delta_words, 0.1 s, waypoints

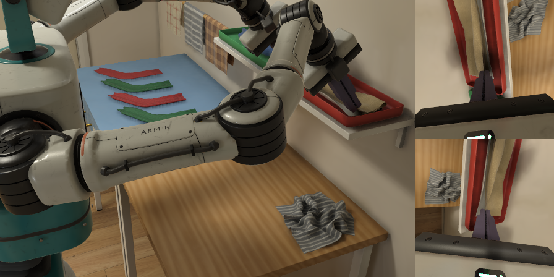R 309 432 903, 56 77 30, 72 -63 30, 2. L 226 432 1108, 60 77 20, -71 63 -30, 2. Base. Camera 1554, 0 50 87, 100 0 0

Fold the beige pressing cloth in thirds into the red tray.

R left 1 down 1 tipaway 0 open 2 L left 1 down 2 near 1 close 2 B500500500
